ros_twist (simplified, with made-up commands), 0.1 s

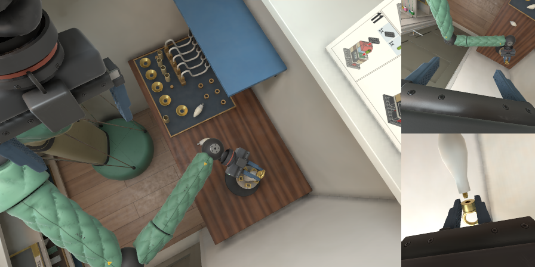R 855 -375 334, 83 -54 -16, 55 83 2, 27. L 463 -316 933, -6 -28 -96, 83 51 -20, 110. Base. Camera 601 -400 1215, 5 24 -97, 99 -11 2

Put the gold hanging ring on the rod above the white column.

right_twist: {linear: {x: 0.002, y: 0.001, z: -0.047}, angular: {x: 0.00, y: 0.00, z: 0.00}}
right_gripper: {position: 0.019}
left_twist: {linear: {x: 0.000, y: 0.000, z: 0.000}, angular: {x: 0.00, y: 0.00, z: 0.00}}
left_gripper: {position: 0.110}
cmd_vel: {linear: {x: 0.000, y: 0.000}, angular: {z: 0.00}}
